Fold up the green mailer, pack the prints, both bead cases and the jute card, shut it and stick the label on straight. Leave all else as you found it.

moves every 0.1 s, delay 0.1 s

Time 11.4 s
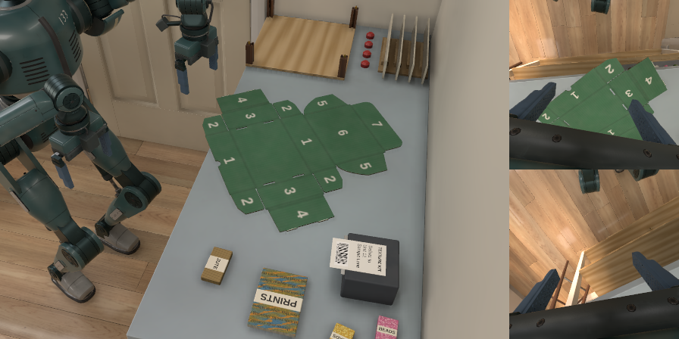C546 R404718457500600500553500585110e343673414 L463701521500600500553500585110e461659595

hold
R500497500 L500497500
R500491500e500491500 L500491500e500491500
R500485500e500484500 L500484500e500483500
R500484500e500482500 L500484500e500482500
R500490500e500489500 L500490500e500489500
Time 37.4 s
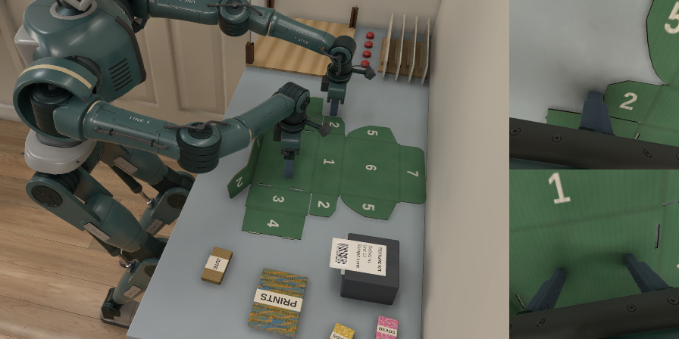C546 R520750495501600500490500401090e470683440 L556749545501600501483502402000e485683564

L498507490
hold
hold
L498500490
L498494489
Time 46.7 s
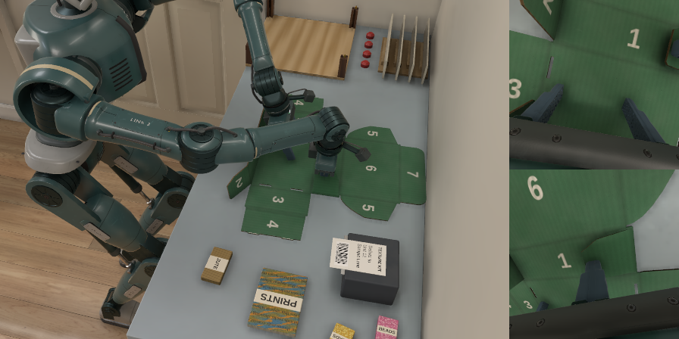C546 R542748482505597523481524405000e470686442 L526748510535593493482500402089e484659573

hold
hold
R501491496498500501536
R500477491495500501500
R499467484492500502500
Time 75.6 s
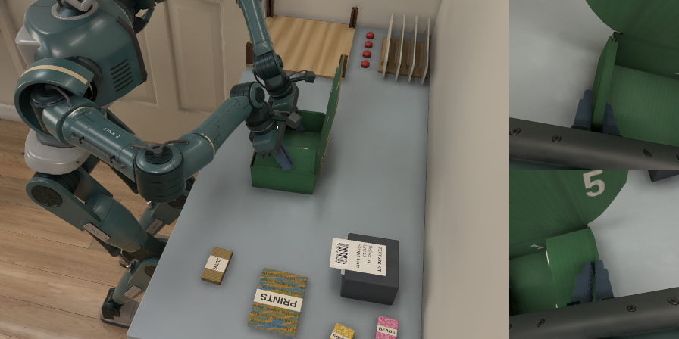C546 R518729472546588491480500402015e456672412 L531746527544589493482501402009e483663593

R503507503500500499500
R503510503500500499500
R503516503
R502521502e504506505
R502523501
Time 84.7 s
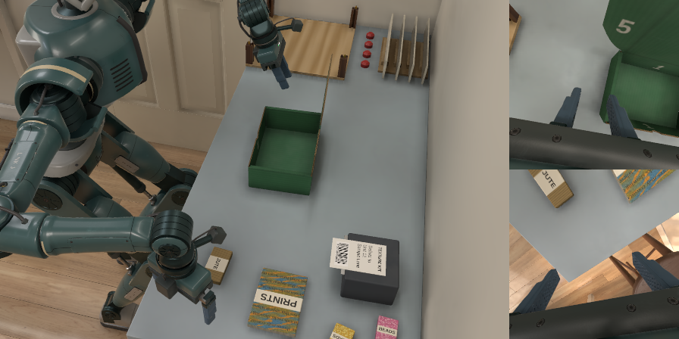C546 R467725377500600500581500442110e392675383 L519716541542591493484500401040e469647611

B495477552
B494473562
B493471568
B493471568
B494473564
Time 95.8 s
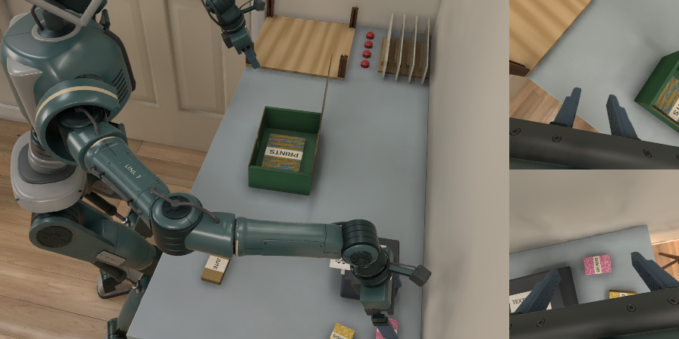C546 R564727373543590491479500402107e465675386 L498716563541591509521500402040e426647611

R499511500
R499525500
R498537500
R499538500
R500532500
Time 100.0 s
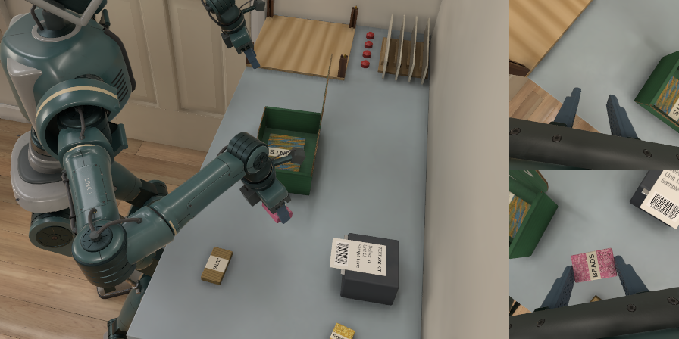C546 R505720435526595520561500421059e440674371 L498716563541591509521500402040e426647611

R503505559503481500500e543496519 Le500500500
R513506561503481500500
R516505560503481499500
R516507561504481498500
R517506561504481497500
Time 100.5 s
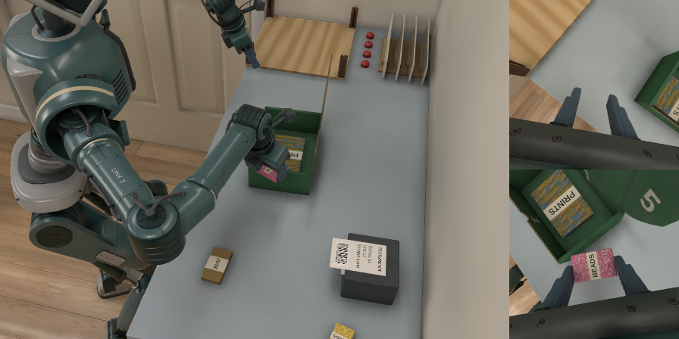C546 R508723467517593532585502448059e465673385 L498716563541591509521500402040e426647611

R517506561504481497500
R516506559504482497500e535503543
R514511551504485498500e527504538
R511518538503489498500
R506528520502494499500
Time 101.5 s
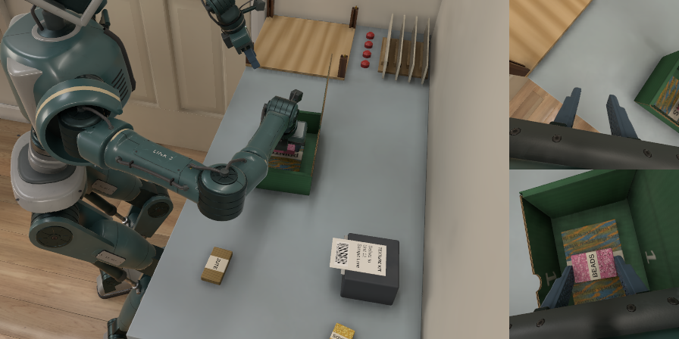C546 R517743500508590543598500481059e482682409 L498716563541591509521500402040e426647611

R500507499
R500502500
hold
hold
R500500500
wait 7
R500500500500500500510
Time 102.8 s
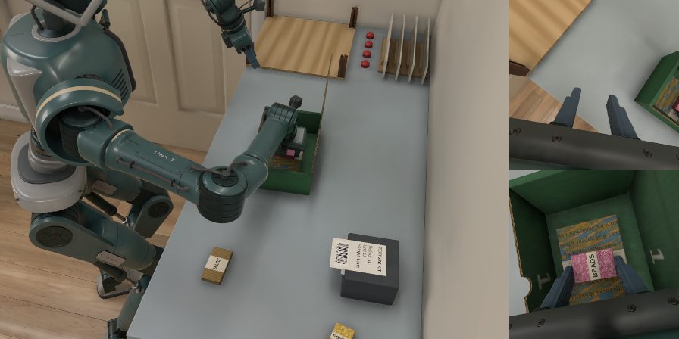C546 R517745500508590543598500481059e482682409 L498716563541591509521500402040e426647611

R500500500500500500508
hold
hold
R500498499
R500492497
R499482493
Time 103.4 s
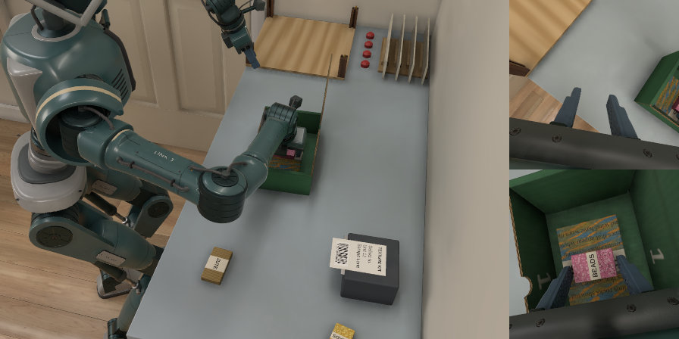C546 R517745500508590543598500481067e482682408 L498716563541591509521500402040e426647611

R497469489
R496460485
R495460479499502501500
R492467470498507502500
R488479456497514504500
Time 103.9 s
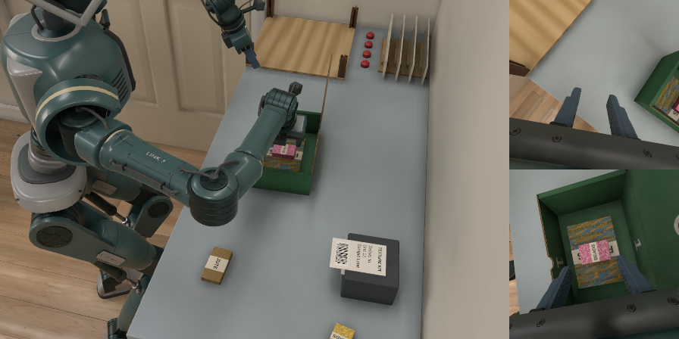C546 R515727492509590542598501478067e476675398 L498716563541591509521500402040e426647611

R484490445496520505500
R483495439496522505500
R483496439495523505500
R483497439495523506500
R484497439496523505500
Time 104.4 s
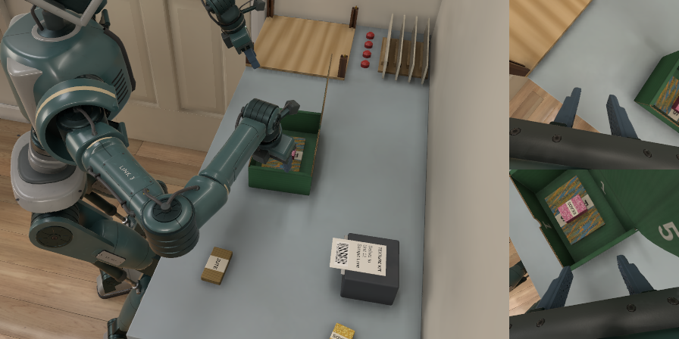C546 R507721461515594531582505443067e456673379 L498716563541591509521500402040e426647611

R489497439496523504500
R497497440496524503500
R511498442496524502500
R524500443497524502500
R531501444497524501500
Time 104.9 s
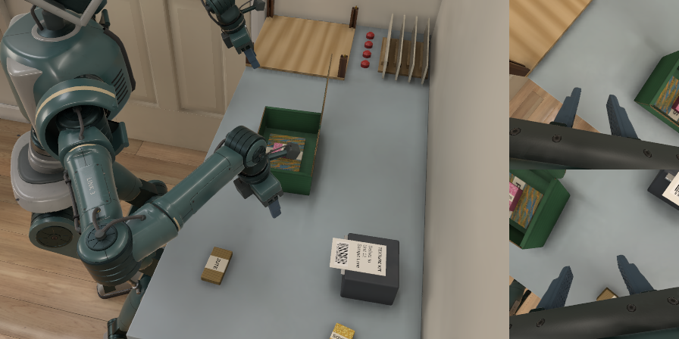C546 R506720429520596517550505413067e438674370 L498716563541591509521500402040e426647611

R532501444497524499500
R532500445497524498500
R532499444498524499500
R533500445498524498500
R533502445498524497500
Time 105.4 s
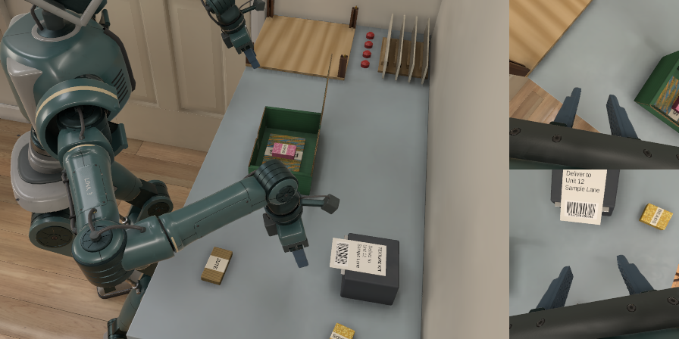C546 R524720398525597503507501400067e440674371 L498716563541591509521500402040e426647611

R531507447498524496500
R530515451498523496500
R527529457498523495500
R522536465499521495500e514501507 Le500500500
R512524480499513496500
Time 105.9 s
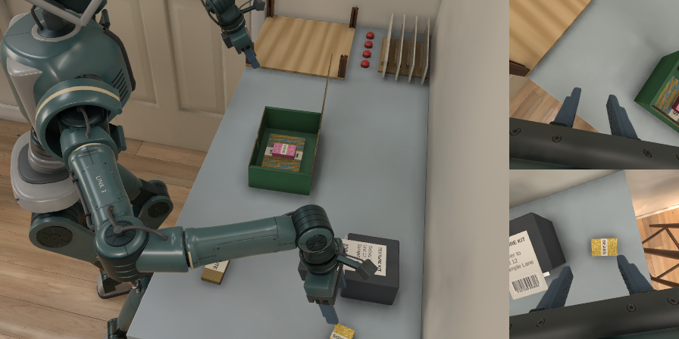C546 R539729372529595488464500407067e448675374 L498716563541591509521500402040e426647611

R505507494
hold
hold
R498516502500501500517
R496530503500503500500
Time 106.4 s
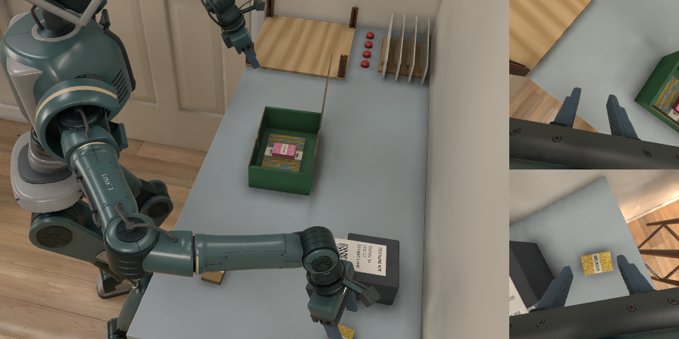C546 R541733369531594485456500410068e448675374 L498716563541591509521500402040e426647611

R497532502
R500526501
R500520500
R500515500
R500509500
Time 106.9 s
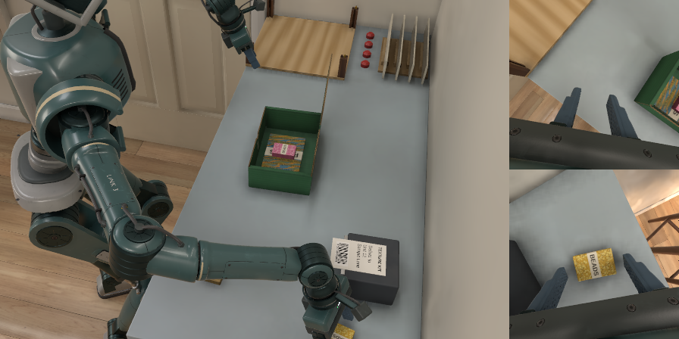C546 R540748370531594484454500411084e450677375 L498716563541591509521500402040e426647611

hold
hold
hold
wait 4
R500500500500500500471
hold
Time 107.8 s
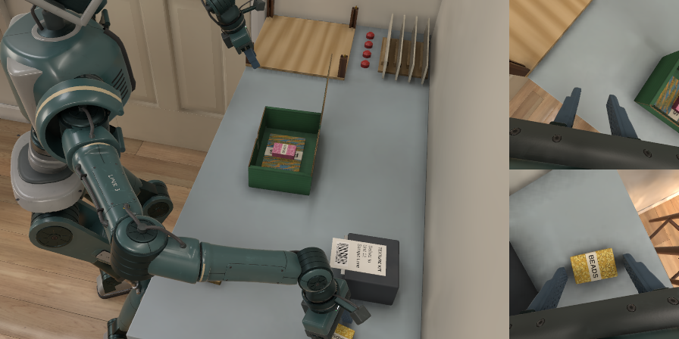C546 R540749370531594484454500411081e450677375 L498716563541591509521500402040e426647611

hold
hold
hold
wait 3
R500499500
R500497500
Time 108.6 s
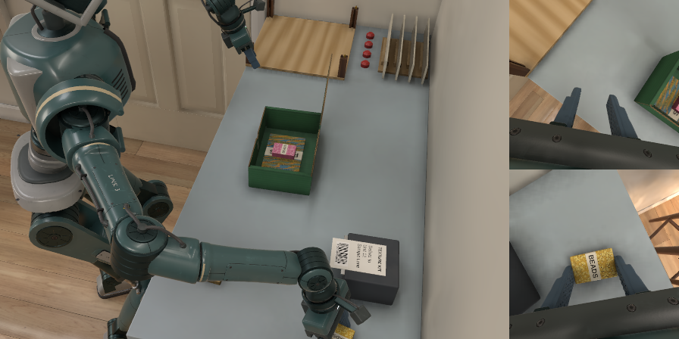C546 R540749370531594484454500411059e450677375 L498716563541591509521500402040e426647611

R500487500
R500472500
R499457501
R498447501
R494449509500496501500
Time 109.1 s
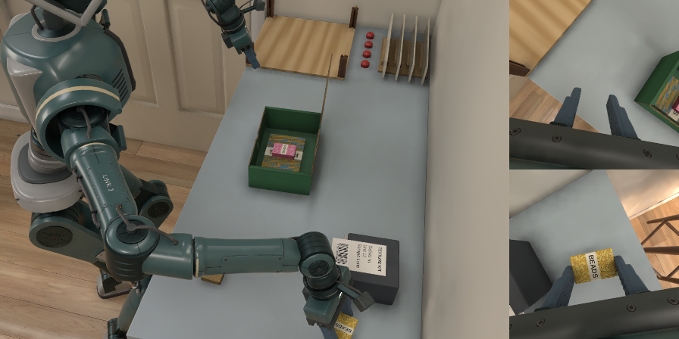C546 R539732370531594484454500411059e447675374 L498716563541591509521500402040e426647611

R487463523500489503500
R480479538500482504500
R473491549500477505500
R469497555500474506500
R468499557500473506500
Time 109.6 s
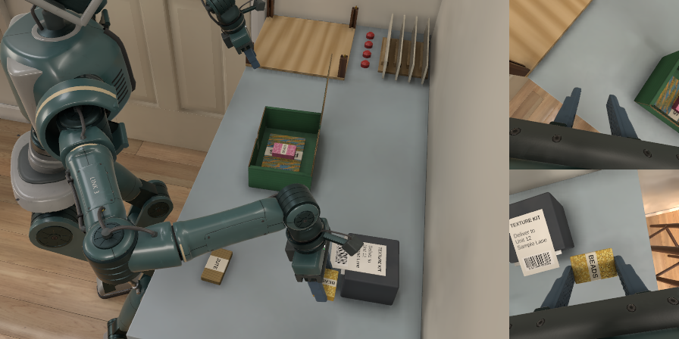C546 R528720391528596494487497401059e440674371 L498716563541591509521500402040e426647611

R469500557501473505500
R468501557501473504500
R468500557501473503500
R468500558502473503500
R470500558502473503500
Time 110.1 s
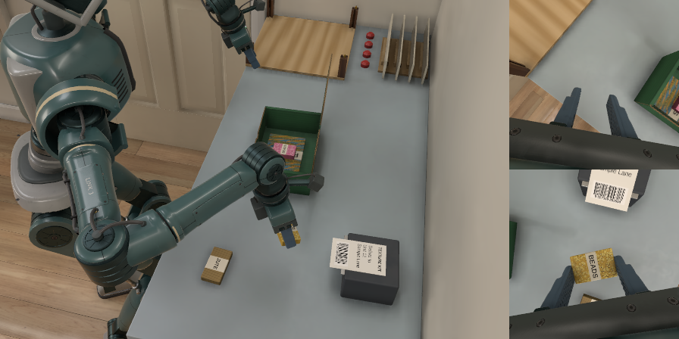C546 R510720421521597507536499407059e439674371 L498716563541591509521500402040e426647611

R473500558503473502500
R483500559503473501500e525497511 Le500501500
R498500560503473500500
R511499562504473498500
R516501562504473498500
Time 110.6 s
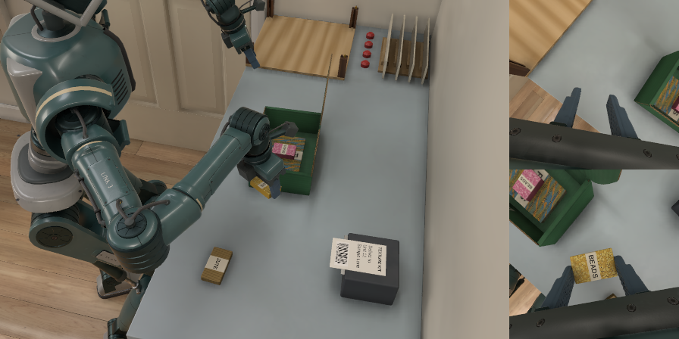C546 R505720453514597520577502436059e456672379 L498716563541591509521500402040e426647611

R518502561505474497500
R519506560505474497500
R517514553505477496500e533502535
R513525543504481496500
R509532527503487497500
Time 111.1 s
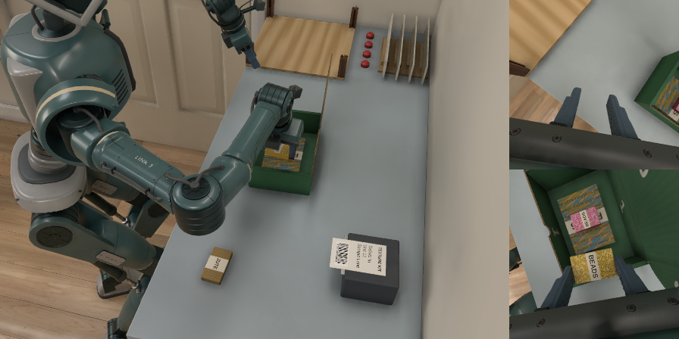C546 R513726483507595532597501476059e475673397 L498716563541591509521500402040e426647611

R505537511
R502536501
R500532499
R500525499
R500517499
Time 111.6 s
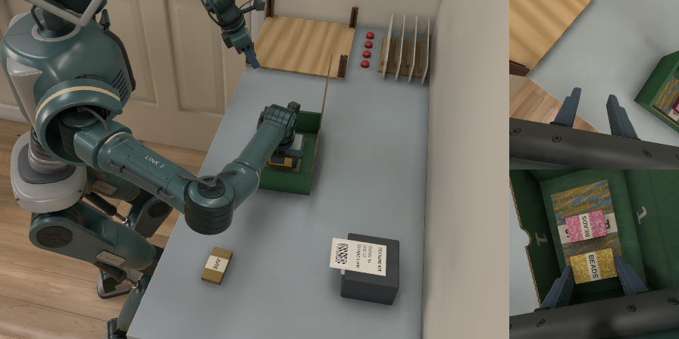C546 R514742486506594533598500481059e477679400 L498716563541591509521500402040e426647611

R500510499
hold
hold
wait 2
R500501500500500500510
R501501500500500500508
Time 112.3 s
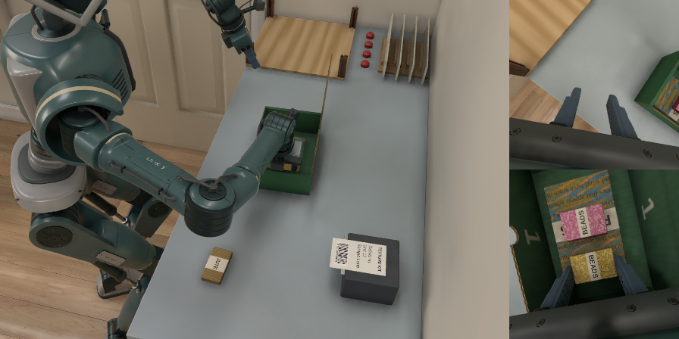C546 R514746485506594533598500481062e477681400 L498716563541591509521500402040e426647611

hold
hold
R499495499
R499488497
R498476494
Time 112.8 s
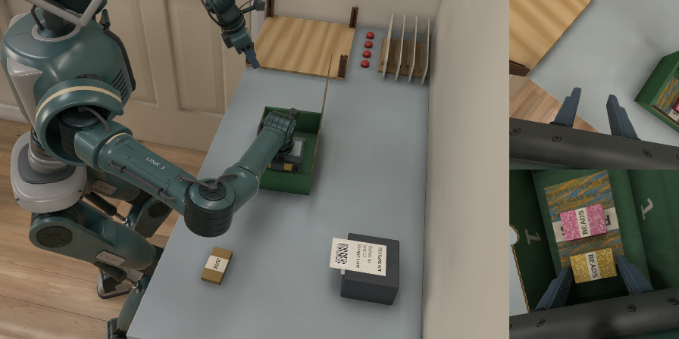C546 R514744485506594533598500481067e477681399 L498716563541591509521500402040e426647611

R497464490
R496458486
R493461482
R487471472499500500500e480487478 Le500500500
R478484458498501501500
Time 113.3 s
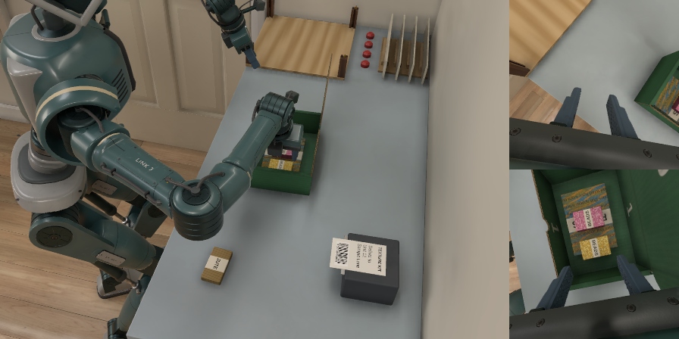C546 R511725475507594533598500481067e470674391 L498716563541591509521500402040e426647611

R472493449498502501500
R471496447498502501500
R471497447498502501500
R471497446497502501500
R471497446497502501500
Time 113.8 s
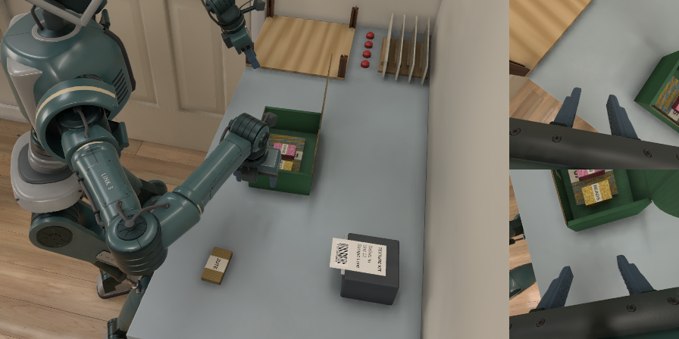C546 R495721447507595529597500477067e444674372 L498716563541591509521500402040e426647611

R471497446498502501500
R471501448498502501500
R473508451497503501500e444505494
R477520455497503501500e450506498 Le500502500
R480533460498502501500e456502501
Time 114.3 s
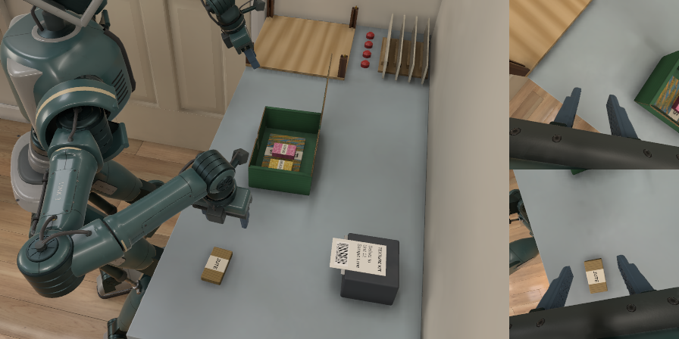C546 R481725420507597525596500472067e413676366 L498716563541591509521500402040e426648611

R485531472498501501500e470499502
R493517487
R499504497
hold
hold
R499515501
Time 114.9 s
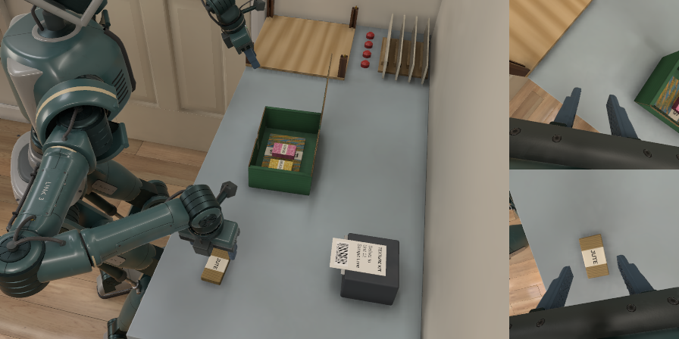C546 R477733412507597523596500471067e405676367 L498716563541591509521500402040e426648611

R498530502
R498532501
R500526500
R500520500
R500515500
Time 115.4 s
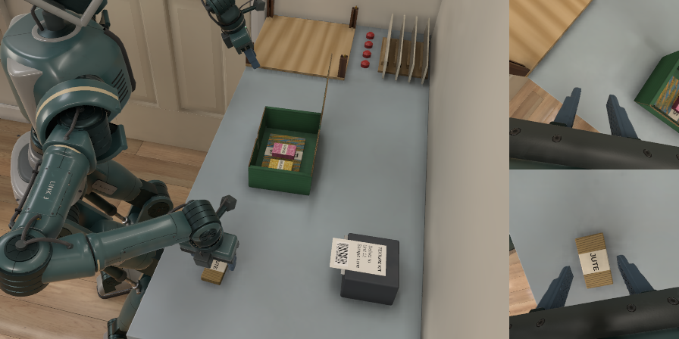C546 R476746413506597523596500471067e408674367 L498716563541591509521500402040e426648611

R500508500
R500503500
hold
hold
R500499500500501499473
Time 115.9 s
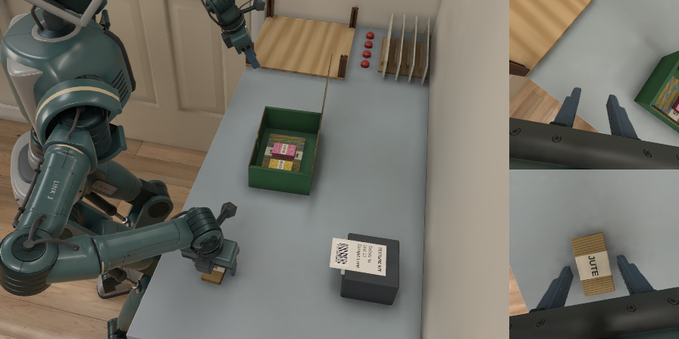C546 R476750413507597523596500472067e408674366 L498716563541591509521500402040e426648611

hold
R500500500500500500500
hold
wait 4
R500500500
R500498500
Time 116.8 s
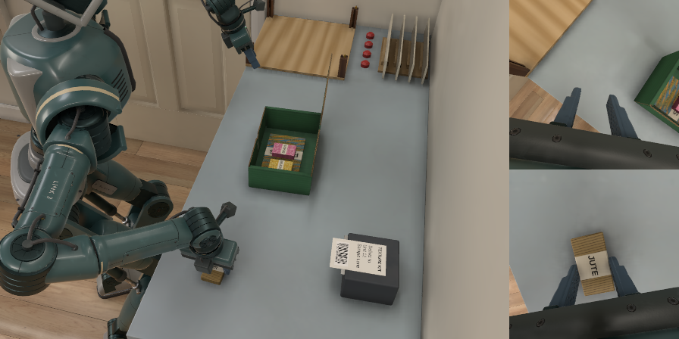C546 R476749413507597523596500471044e408674366 L498716563541591509521500402040e426648611

R500493500e497503499
R500479500e492504500
R500464500e490503500
R500451502e492503500
R501446505500501500500e500503500
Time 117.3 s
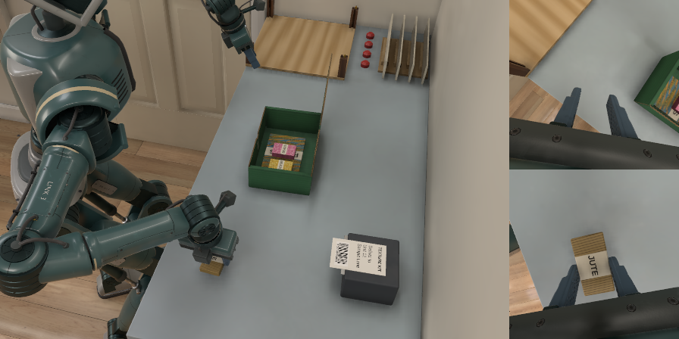C546 R476735413508597523596499471044e405676367 L498716563541591509521500402040e426648611

R507456518500506501500e519501499
R514472533499513502500
R520487546498519502500
R523496554498522502500
R525498557498523502500
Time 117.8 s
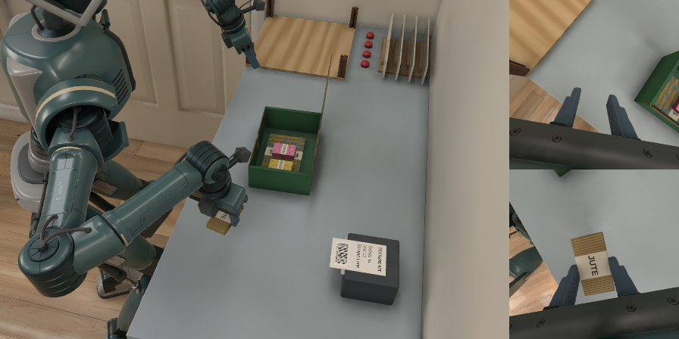C546 R484721432510598518585501447044e426674367 L498716563541591509521500402040e426648611

R525499557499524501500
R525499557499524500500
R524499558499524500500e570496540
R524499558499524500500e564494546
R525499557500524499500
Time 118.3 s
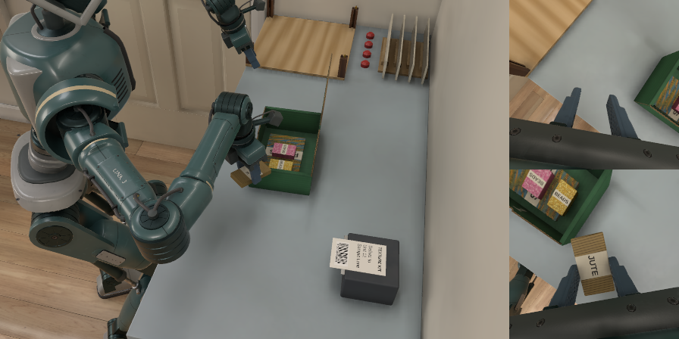C546 R497721463515598510554500416044e465672386 L498716563541591509521500402040e426647611

R525498557500524499500
R524498558500524499500
R524499558500523498500
R524500557500523498500
R524503557501523497500
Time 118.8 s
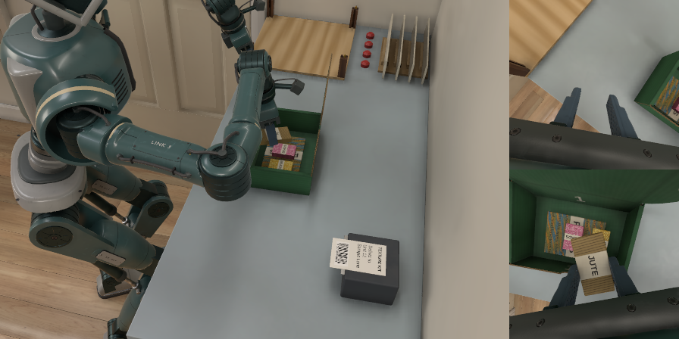C546 R510720494520598501513498401044e487671419 L498716563541591509521500402040e426648611

R523508554501523497500
R520519545501520497500
R515529534501516497500
R508536519501509498500
R503537506e500515508
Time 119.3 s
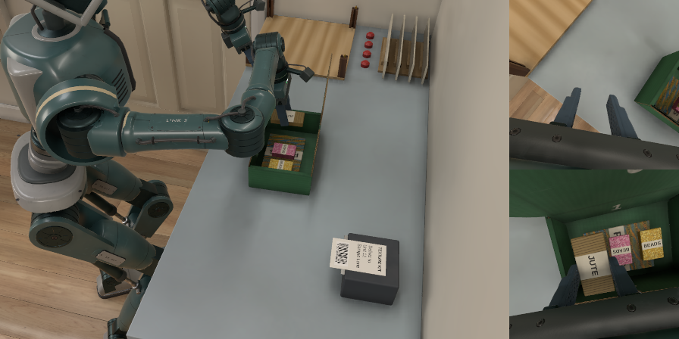C546 R519731516524597495481500402044e491676444 L498716564541591509521500402040e426648611

R501535499
R501529499
R500522499
R500515499
R500507500
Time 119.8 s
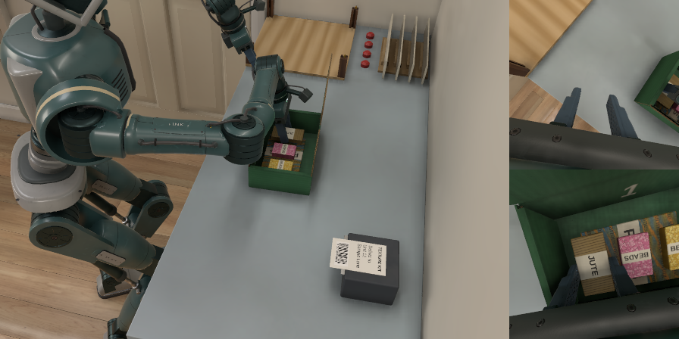C546 R519746516524597496481500402044e491682445 L498716563541591509521500402040e426648611

R500502500
hold
hold
R500501500500500500510 L476500493
R500500500500500500508 L452500487e483492509
R499495500 L443499485e481490509
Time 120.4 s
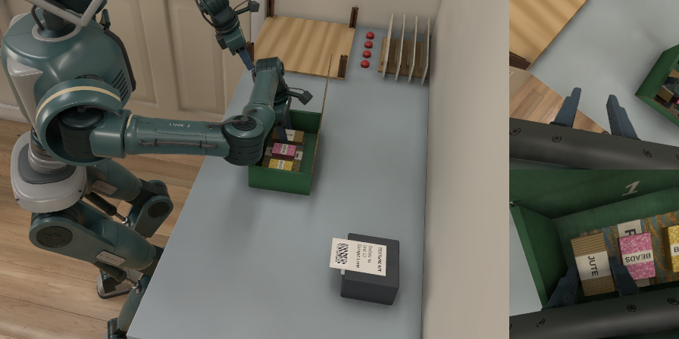C546 R519746516524597495481500402054e491682445 L488716560541591509521500402040e422646613

R497487500 L447499485e485492506
R494474501 L467500491
R492462501 L488500497
R492457501
R490458499
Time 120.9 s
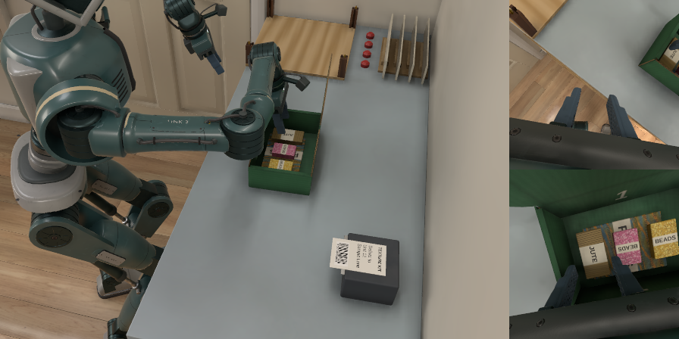C546 R516731516524597496481500402052e491675444 L474716556541591509521500402040e418644615

R484460490
R478466479
R470480469
R463492462
R460498459
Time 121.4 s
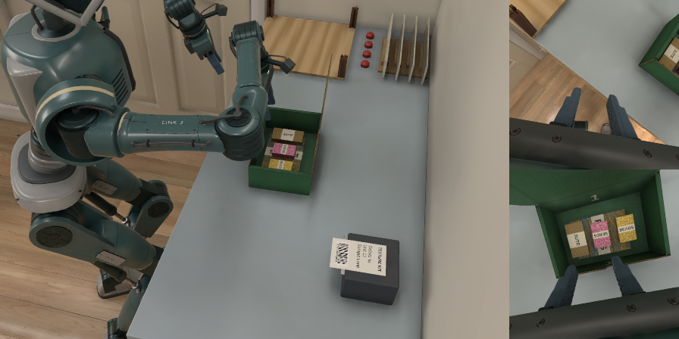C546 R502716504524597496481501402052e490669431 L474716556541591509521500402040e418644615

R463499461e491498463
R477500476e493495478
Re498499493
R499501500
hold
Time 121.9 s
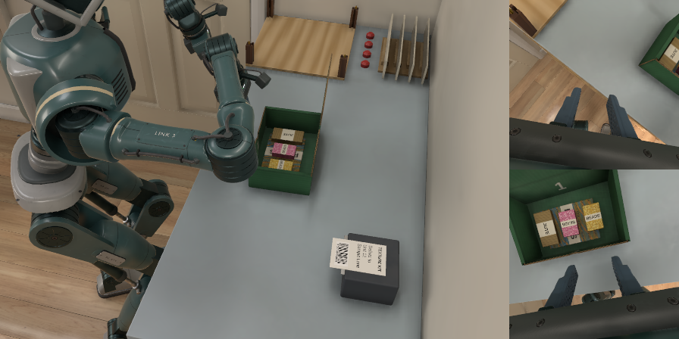C546 R492716493524597496481501402052e487668420 L474716556541591509521500402040e418644615

hold
hold
R500500500 B500501497
B501505488
B502512475
B503518461
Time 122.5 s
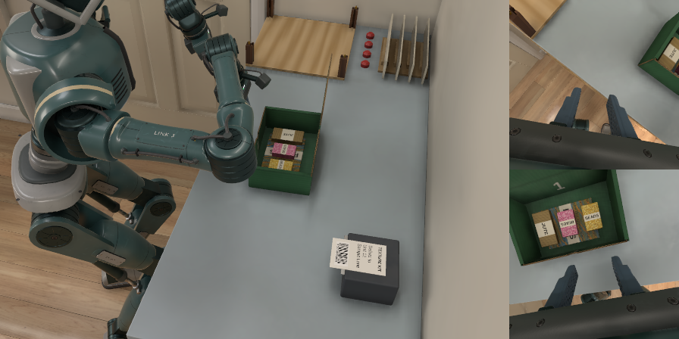C546 R492716492524597495479500402052e484668419 L475716555541591508519500402040e422644616

B505523449
B506527440
B507530433
B507532428
B508534425
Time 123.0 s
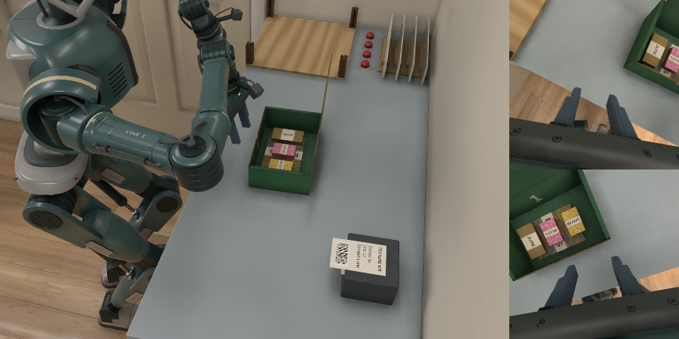C546 R488716484522597490459500409052e464668414 L486716549542591499498500400040e448644619

B508534424
B507532427
B507530432
B506527440
B505523449
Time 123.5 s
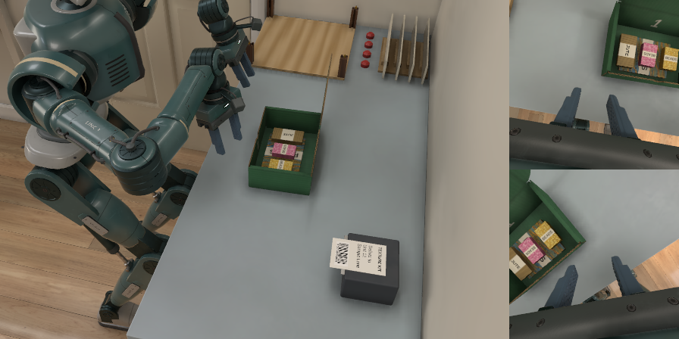C546 R482716474519597485436500424052e440668413 L496716538540591488471500404040e479644616

B503517460
B502512472
B501506486
hold
hold
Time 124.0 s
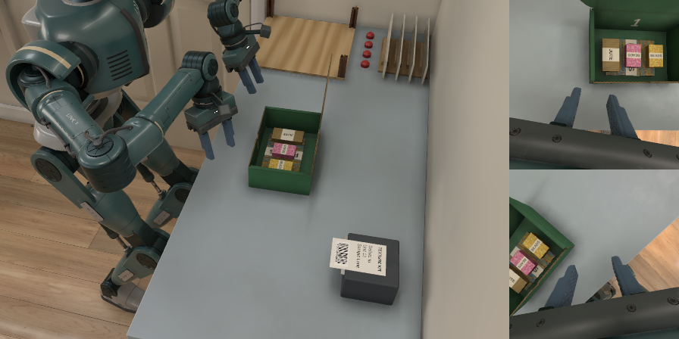C546 R478716471517597483427500431052e432668414 L500716533538591483460500408040e489644612

hold
hold
R502499499500498500484 L502497499501502500496
R511494496502487502500 L511482492504512502500
R520488492504474504500 L521466484507523504500
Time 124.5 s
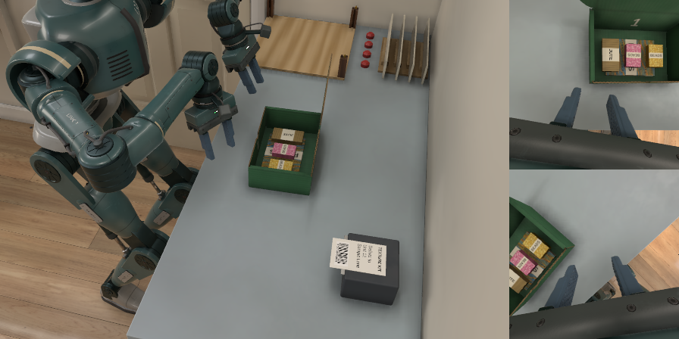C546 R479716470517597483430500428043e431668414 L500715532538591483457501410036e488643612

R524486489504468504500 L526457480508528505500
R525486488504468504500 L526456480508530506500
R525485489504467503500 L526457480507531505500
R525485490505467501500 L526457480506531505500
R525486490505467500500 L527458480504531505500
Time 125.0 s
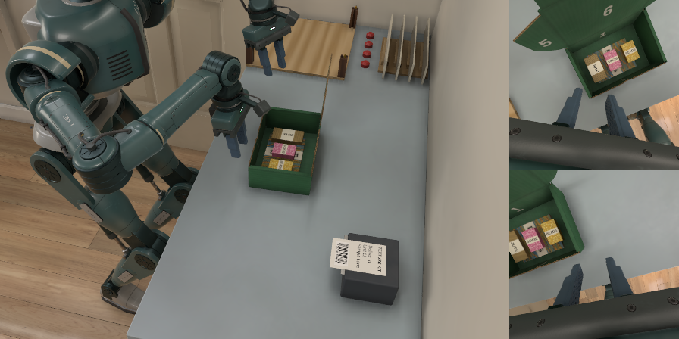C546 R492708465514599500481503402036e430668413 L514692522519596481417505444036e489639604

R525486490505467499500 L528461480503530504500
R524486490504469498500 L532471479502529504500
R522487490504471497500 L535481477500527504500
R518490492504476497500 L531490481499522503500
R513493495503483498500 L524494487499515501500
